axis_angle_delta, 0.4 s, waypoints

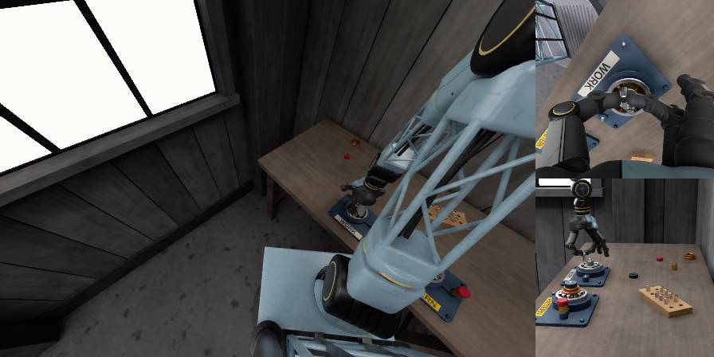R 421 -150 949, 0 0 -100, 100 -10 0, 7, tips 0 -17 157, 30 94 176, 0 13 159, -30 94 176. Base. Camera 13 209 1689, 58 5 -81, 9 -100 0

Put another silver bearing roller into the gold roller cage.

position: -0.1 -0.1 -0.9; rotation: 0.84 -0.53 0.12 0.1; gripper: 0.0; thumb: 0.0 0.6 -0.3; index: 0.0 0.0 0.0; middle: 0.0 -1.0 -0.5; ring: 0.0 0.0 0.0
base: 0.0 0.0 0.0
